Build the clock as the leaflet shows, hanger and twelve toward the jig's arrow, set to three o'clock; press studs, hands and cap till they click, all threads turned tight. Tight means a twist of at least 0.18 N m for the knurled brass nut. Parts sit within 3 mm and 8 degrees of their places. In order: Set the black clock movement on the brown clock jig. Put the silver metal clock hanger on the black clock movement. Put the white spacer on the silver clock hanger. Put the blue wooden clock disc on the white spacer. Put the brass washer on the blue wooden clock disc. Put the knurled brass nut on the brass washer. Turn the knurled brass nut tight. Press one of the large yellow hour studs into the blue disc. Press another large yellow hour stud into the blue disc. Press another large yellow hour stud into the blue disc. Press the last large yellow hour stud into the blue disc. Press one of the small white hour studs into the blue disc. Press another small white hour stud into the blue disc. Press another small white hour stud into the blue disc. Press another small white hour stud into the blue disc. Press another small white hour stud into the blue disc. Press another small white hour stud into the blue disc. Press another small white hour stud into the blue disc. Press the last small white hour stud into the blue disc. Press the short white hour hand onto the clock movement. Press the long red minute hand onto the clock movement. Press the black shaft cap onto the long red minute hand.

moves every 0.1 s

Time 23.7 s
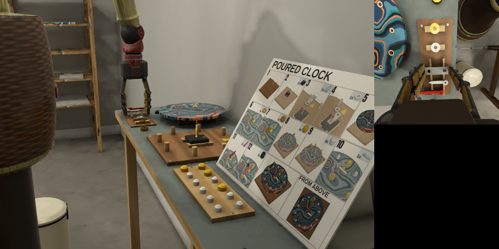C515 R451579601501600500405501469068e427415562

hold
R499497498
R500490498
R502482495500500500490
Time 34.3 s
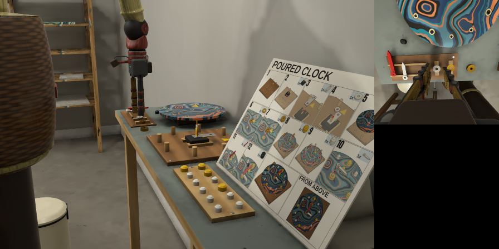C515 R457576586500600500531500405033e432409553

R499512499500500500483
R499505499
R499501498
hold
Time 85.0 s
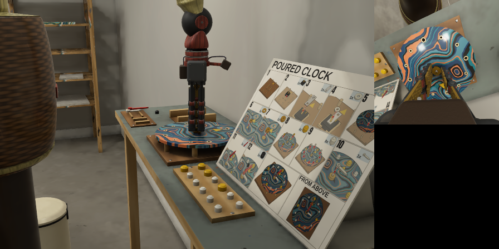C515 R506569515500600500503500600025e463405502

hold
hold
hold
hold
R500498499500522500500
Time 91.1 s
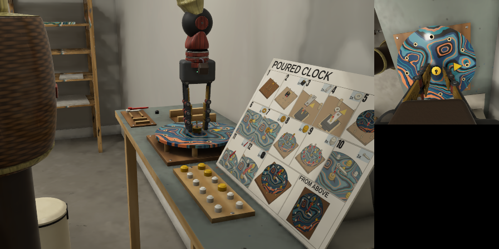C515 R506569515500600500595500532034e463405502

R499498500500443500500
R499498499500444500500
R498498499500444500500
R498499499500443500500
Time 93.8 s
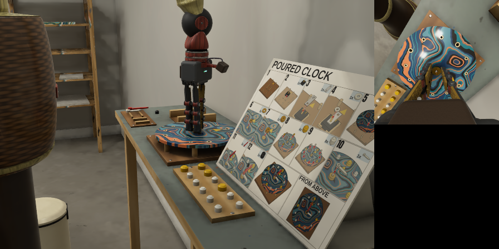C515 R506569515500600500560500580025e463405502

R500498499500557500500
R500498499500556500500
R500498499500556500500
R500498499500557500500
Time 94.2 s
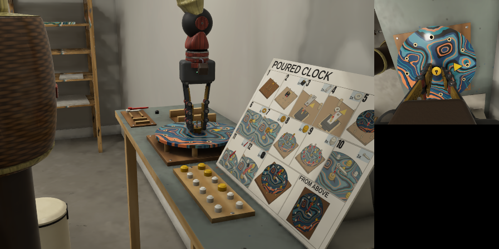C515 R506569515500600500599500511025e463405502

R500498499500557500500
R500498498500557500500
R500498498500557500500
R500498498500556500500
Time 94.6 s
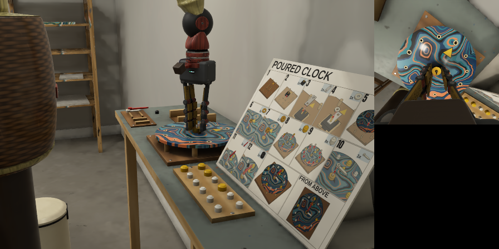C515 R506569515500600500582500442025e463405502

R499498498500556500500
R499498498500557500500
R499498498499557500500
R499498498499557500500
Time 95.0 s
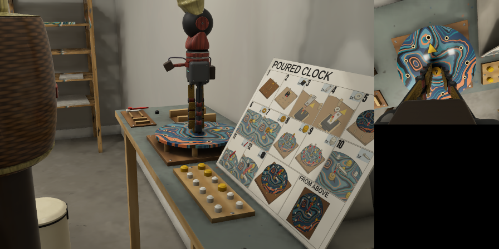C515 R506569514500600500514500401025e463405501

R499498499500556500500
R499498499500556499500
R499498498500557500500
R499498499500557500500
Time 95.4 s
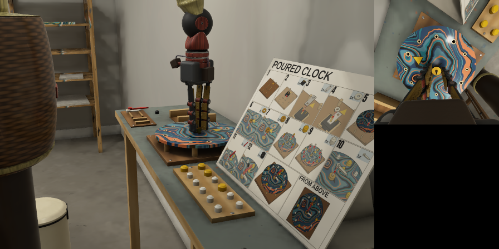C515 R506569514500600500429500429025e463405501

R499498499500557500500
R499498499500556500500
R499498499500557500500
R499498499499557500500
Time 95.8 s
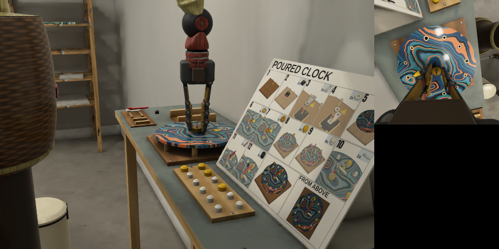C515 R506569514500600500400500504025e463405501

R499499499499557500500
R499499499500556500500
R499498499500556499500
R499498499500553500510
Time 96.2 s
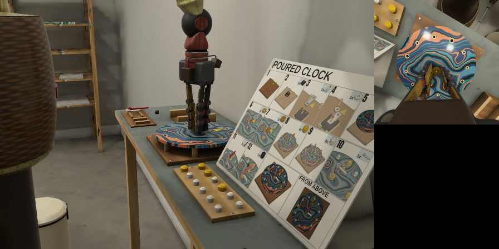C515 R506569515500600500434500575025e463405502

R499498499500534500509
R499498499500513500500
hold
R499499499500500500500
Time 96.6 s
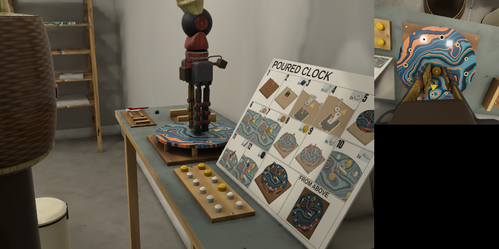C515 R506569514500600500451500587034e463405502

hold
R499499499500496500500
R499498499500477500500
R499498499500457500500
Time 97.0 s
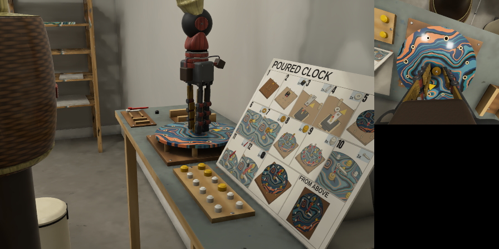C515 R506569514500600500433500574034e463405502

R499498499500446500500
R500498499500443500500
R500498498501443500500
R500499498501443500500
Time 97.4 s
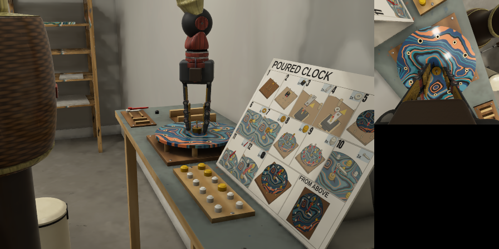C515 R506569514500600500400500502034e463405502

R499499498500444500500
R499498499500444500500
R500498499500443500500
R500498499500443500500
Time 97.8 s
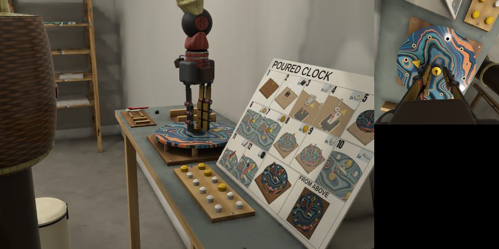C515 R506569514501600500430500428034e463405502

R500499499500444500500
R500499499501444500500
R499499499500443501500
R499498499500443500500
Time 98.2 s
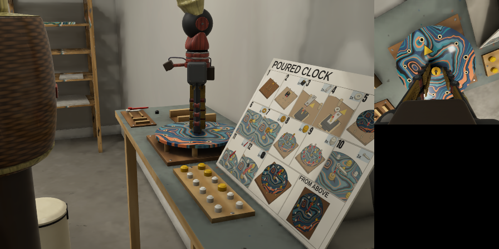C515 R506570514500600500505500400034e464405501

R500498500500444500500
R500498500500444500500
R499498500500443500500
R499498500501443500500
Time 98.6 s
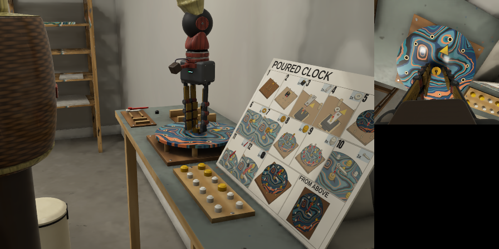C515 R506569515500600500576500435034e463405502

R499498500501443500500
R499499499500444500500
R499499499500444500500
R499499499500444500500
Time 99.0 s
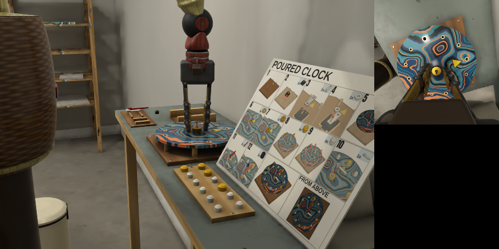C515 R506570515500600500600500501034e464405502

R499498499500443500500
R499498499500443500500
R499498500501443500500
R498498499501444500500
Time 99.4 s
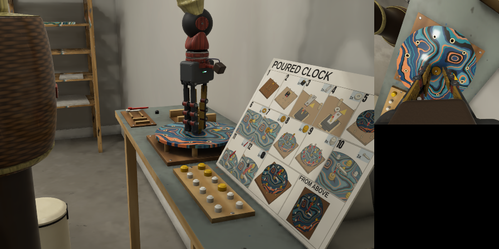C515 R506569515500600500567500574034e463405502

R498498499500444500500
R499498499500447500500
R499499499500466500500
R499499499500487500500
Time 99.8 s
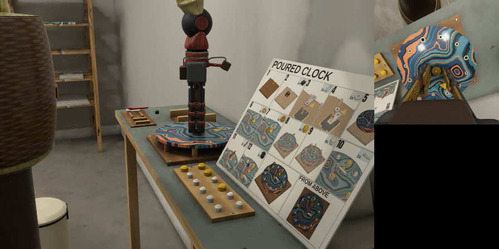C515 R506570515500600500503500600034e463405502

hold
R499498499501500500487
hold
hold
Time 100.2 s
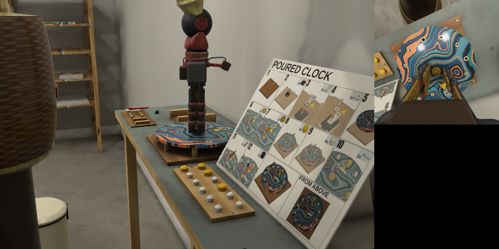C515 R506569515500600500502500600034e463405502

hold
hold
hold
hold
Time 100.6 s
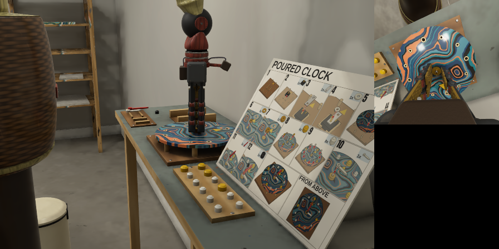C515 R506569515500600500502500600026e463405502

hold
hold
R500498499500500500494
hold
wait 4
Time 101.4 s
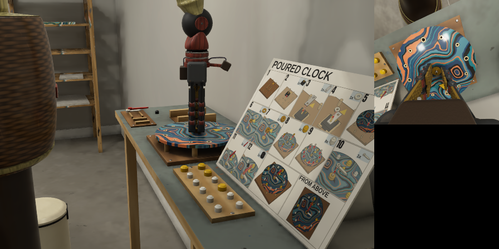C515 R506569515500600500502500600025e463405502

R500499499500523499500
R500499499499546499500
R500499499499556500500
R500499499500556500500
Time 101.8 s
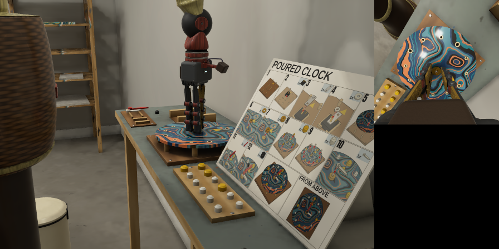C515 R506570515500600500560500580025e463405502

R500499499500557500500
R500499499500557500500
R500499499500557500500
R499499499500556500500
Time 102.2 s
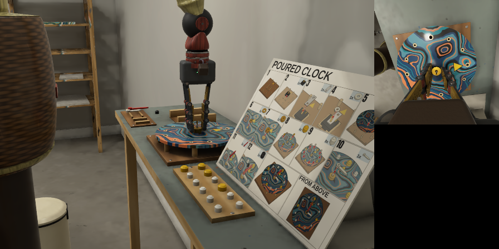C515 R506570515500600500598500520025e464405502

R499499499500556500500
R499499498500557500500
R499499498500557500500
R499499498500557500500
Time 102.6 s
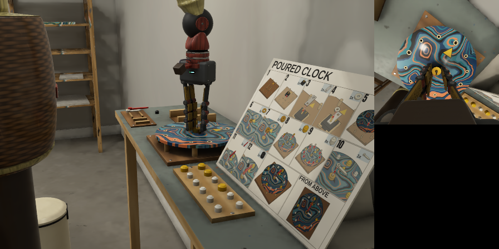C515 R506570515500600500576500435025e464405502

R499499498500557500500
R499499498500557500500
R499499498499556500500
R499499499499556500500
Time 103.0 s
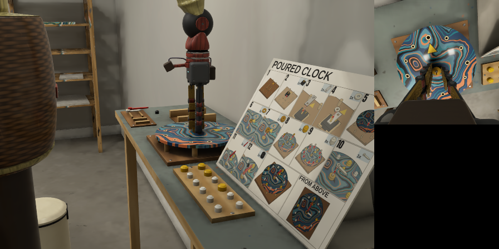C515 R506570514500600500504500400025e464405502

R498499499500556500500
R498499499500557500500
R499499499500557500500
R499499499500557500500
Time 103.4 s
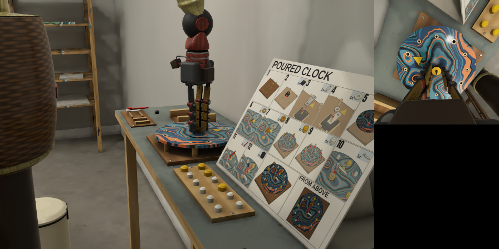C515 R506570514500600500429500429025e464405502

R499499499500557500500
R499499499500557500500
R499499499499556500500
R499499499499556500500
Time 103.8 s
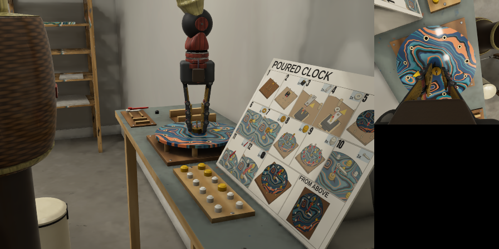C515 R506570514500600500400500493025e464405501

R499499500500557500500
R499499500500557499500
R499499499500557500500
R499499499500553500510
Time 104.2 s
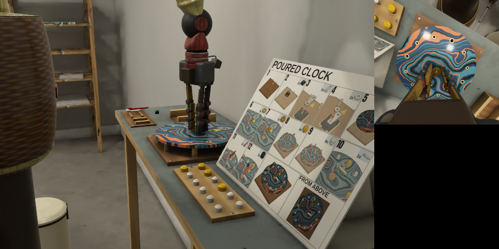C515 R506570514500600500434500575025e464405502

R499499499500534500509
hold
R499499499500502500500
hold
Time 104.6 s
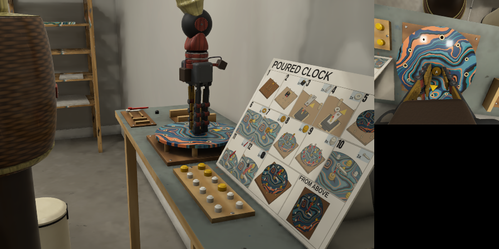C515 R506570514500600500451500587033e464405502

R500498499
R500498499500496500500
R499498499500478500500
R499498499500458500500
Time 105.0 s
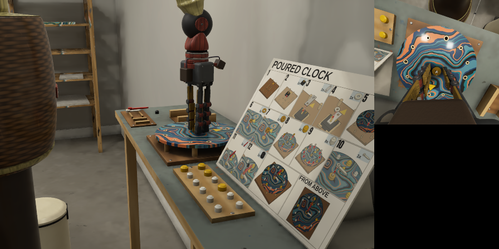C515 R506570514500600500440500580034e464405502

R499498499500448500500
R500498499501446500500
R500498499501446500500
R500498499500446500500
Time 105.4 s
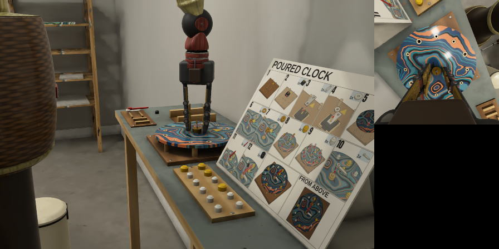C515 R506570514500600500400500507034e464405502

R499499499500446500500
R499499499500446500500
R499499498501446500500
R500498499501446500500
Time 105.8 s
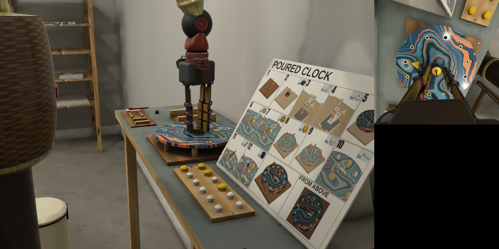C515 R506570514500600500425500434034e464405502

R500498499500446500500
R500498499500446500500
R499498499500446500500
R499499499500446500500
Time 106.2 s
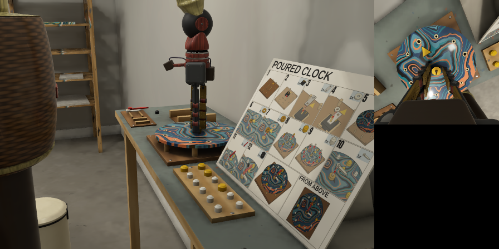C515 R506570514500600500493500400034e464405502

R499499500500446500500
R499499500500446500500
R500498499500446500500
R499498499500446500500
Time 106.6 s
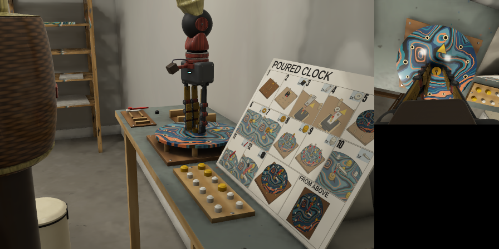C515 R506570515500600500565499424034e464405502

R499498499501446500500
R499498500501446500500
R500498499500446500500
R499498499500446500500
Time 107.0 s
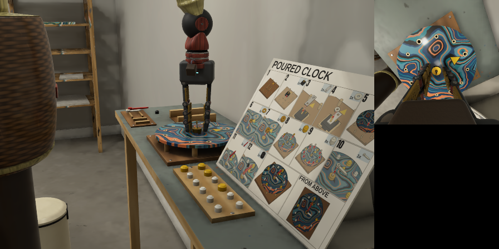C515 R506570515500600500600500493034e464405502

R499499499500446500500
R499499499500446500500
R499499499500446500500
R499498499500450500500
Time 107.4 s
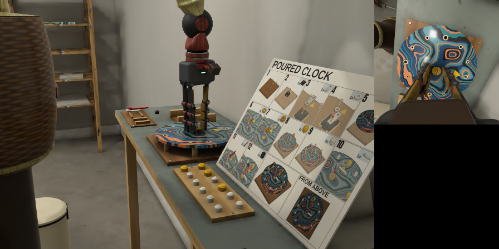C515 R506570515500600500576500565034e464406502

R499498499500468500500
R499498500501487500500
hold
R499498499500500500480
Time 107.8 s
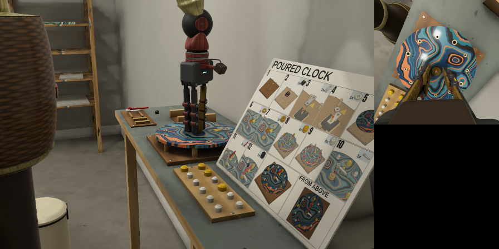C515 R506570515500600500562500579034e464405502

hold
hold
hold
hold
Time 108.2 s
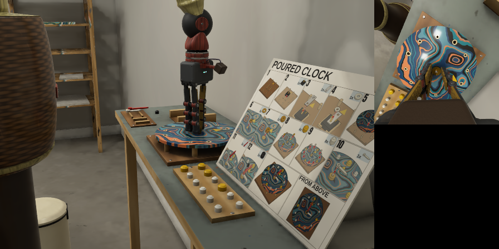C515 R506570515500600500562500579026e464405502

hold
hold
hold
hold
hold
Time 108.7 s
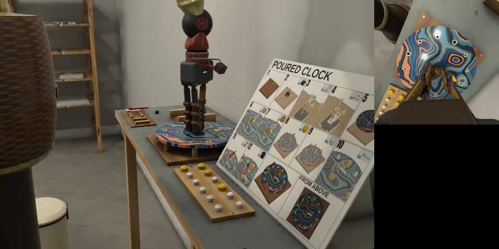C515 R506570515500600500562500579025e464405502

R499499499500522500500
R500499499500544499500
R500499499500554499500
R500499499500555500500
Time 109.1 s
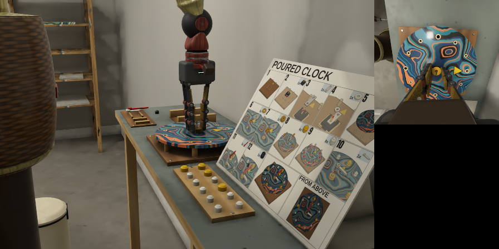C515 R506570515500600500595500530025e463405502

R500499499500555500500
R500499498500555500500
R500499498500555500500
R499499498500555499500
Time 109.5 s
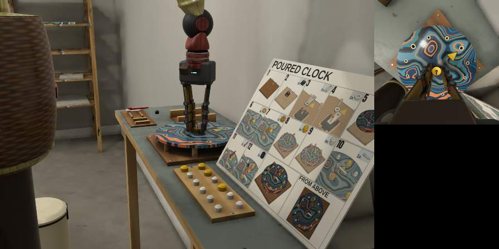C515 R506570515500600500588500453025e464406502

R499499498500554499500
R499499498500552500500
R499499498500539500500
R499499498500524500500
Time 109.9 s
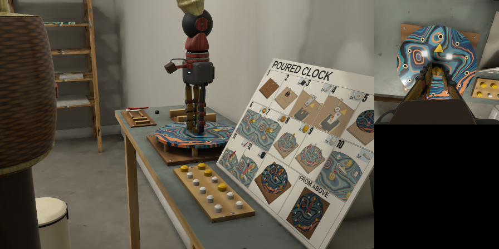C515 R506570515500600500542500409025e464405502

R499499498500516500500
R499499499500514500500
R499499499500514500500
R499499498500514500500
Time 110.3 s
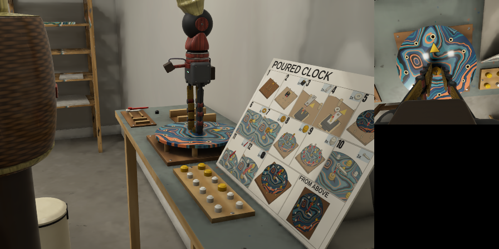C515 R506570514500600500523500403025e464405501

R499499498500511500500
R499499499500507500500
R499499499499505500500
R499499499500505500500
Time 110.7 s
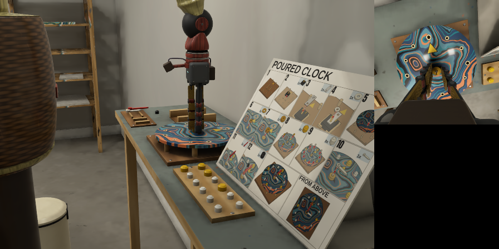C515 R506570514500600500514500401025e464405502

R499499498500505500500
R499499498500505500500
R499499498500505500500
R499499499500505500500
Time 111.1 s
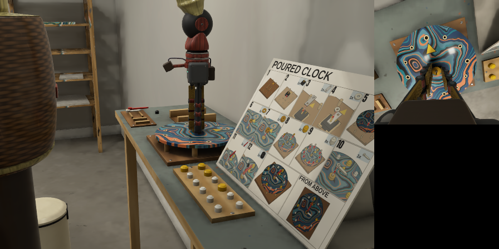C515 R506570514500600500506500400025e464405501

R499499499500505500500
R499499499500506500500
R500499498500506500500
R500499498500505500500
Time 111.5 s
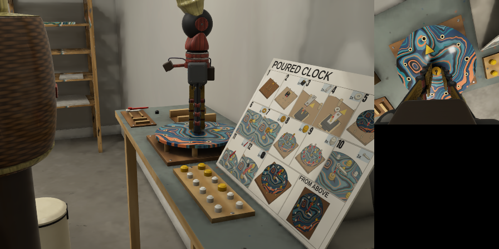C515 R506570514500600500499500400025e464405501

R499498499500498500500
hold
hold
hold
hold
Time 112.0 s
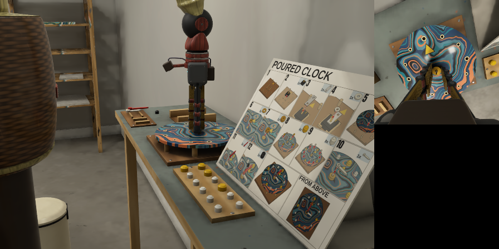C515 R506570514500600500501500400025e464405501

R500498499500507499500
R501498498500513499500
R500498498500516500500
R500498498500516500500
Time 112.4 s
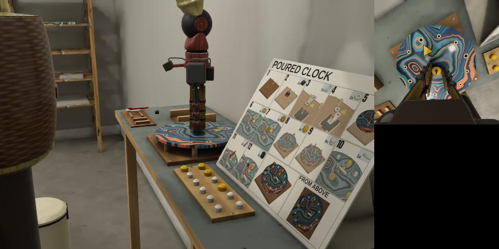C515 R506570514500600500487500401025e464405501

R500498498499516500500
R500498498499515500500
R500498498500510499500
hold
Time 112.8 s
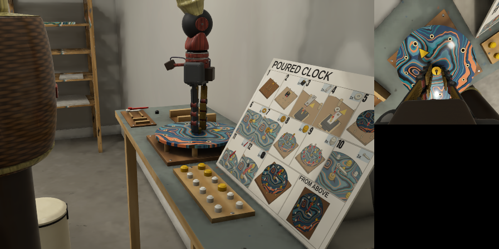C515 R506570515500600500470500405025e463405502

hold
R499498499500500500500
hold
hold
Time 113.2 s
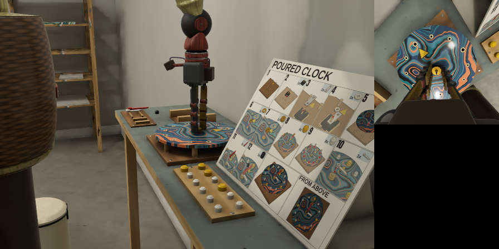C515 R506570515501600500469500405025e463405502

hold
R499498498500500500511
hold
hold
hold
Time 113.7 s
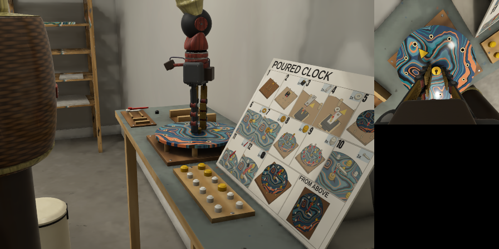C515 R506570514501600500469500405032e463405502

hold
hold
hold
R500492499
R501484498
